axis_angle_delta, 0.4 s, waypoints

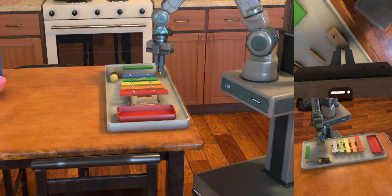R 424 -223 61, 0 0 -100, -62 79 0, 10. Camera 1244 1421 630, -39 -85 -36, -91 42 -1

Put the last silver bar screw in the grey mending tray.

position: 0.1 0.0 -0.8; rotation: -0.37 0.13 0.92 0.7; gripper: 0.0
